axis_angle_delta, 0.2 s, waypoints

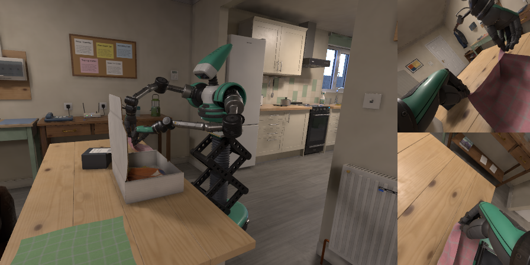R 600 -111 884, 4 34 -94, -3 -94 -34, 0, tips 14 48 122, 22 52 126, 5 48 125, -12 47 122, -28 49 109. L 597 107 890, 41 -26 -87, -74 46 -49, 0, tips 13 -48 124, 22 -51 126, 4 -48 126, -13 -47 122, -28 -49 109. Base. Camera 837 1292 1205, -46 -87 -21, -89 46 3

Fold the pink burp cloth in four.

right position: 0.5 0.0 -0.8; rotation: -0.12 -0.94 -0.31 1.6; thumb: 0.6 3.0 -1.8; index: -0.3 -2.3 -1.2; middle: 0.0 -1.0 -0.6; ring: 0.0 0.0 0.0; little: 0.0 0.0 0.0
left position: 0.7 0.0 -1.0; rotation: -0.29 -0.63 0.72 4.5; gripper: 0.0; thumb: 0.7 -3.5 -2.0; index: -0.4 2.3 -1.2; middle: 0.2 1.2 -0.7; ring: 0.0 0.0 0.0; little: 0.0 0.0 0.0
base: 0.0 0.0 0.0
